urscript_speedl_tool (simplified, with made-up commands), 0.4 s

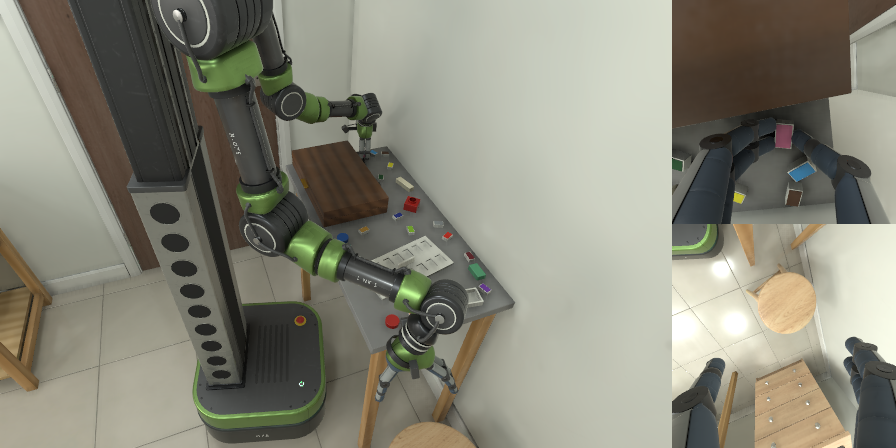R 177 812 381, 22 97 -14, 97 -20 9, 126, tips 0 -75 146, 12 74 147, -12 74 147. L 120 882 1329, 0 100 -5, -4 5 100, 15, tips 0 16 145, 12 -16 147, -12 -16 147. Base. Camera 1700, 1 68 73, 100 -2 0

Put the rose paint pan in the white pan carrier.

right: speedl(in_tool([0.000, 0.000, 0.000, 0.00, 0.00, 0.00]), a=5)
right: rq_move(0)
right: set_thumb([0.000, 0.000, 0.000])
right: set_index([0.000, 0.000, 0.000])
right: set_middle([0.000, 0.000, 0.000])
left: speedl(in_tool([-0.001, -0.004, -0.053, 0.00, 0.00, 0.00]), a=5)
left: rq_move(255)
left: set_thumb([0.000, 0.000, 0.000])
left: set_index([0.000, 0.003, 0.002])
left: set_middle([0.000, 0.003, -0.002])
set_base([0.000, 0.000, 0.000])
